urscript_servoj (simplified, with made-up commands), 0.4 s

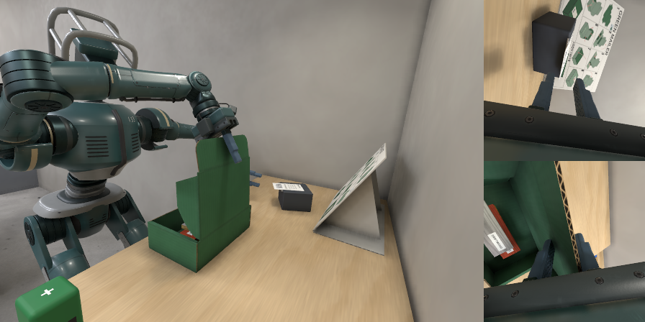R joints 115 10 -95 81 -98 84 -16, 557 12 235, 54 -2 -84, 84 -3 54, 33. L joints 66 79 -98 131 -25 -66 19, 492 346 89, 97 19 -13, 13 3 99, 30. Torso joints 284. Base. Camera 830 -447 360, -45 86 -22, 88 47 6
right: servoj([1.9994, 0.1670, -1.6569, 1.4210, -1.7033, 1.4622, -0.2748])
right: rq_move(179)
left: servoj([1.1583, 1.3855, -1.7060, 2.2853, -0.4378, -1.1492, 0.3259])
left: rq_move(185)
set_torso([0.284])
set_base([0.000, 0.000, 0.0000])

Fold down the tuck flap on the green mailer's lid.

right: servoj([2.0652, 0.2025, -1.8302, 1.8858, -2.2193, 1.4585, 0.2510])
right: rq_move(197)
left: servoj([1.1586, 1.3843, -1.7057, 2.2843, -0.4357, -1.1495, 0.3247])
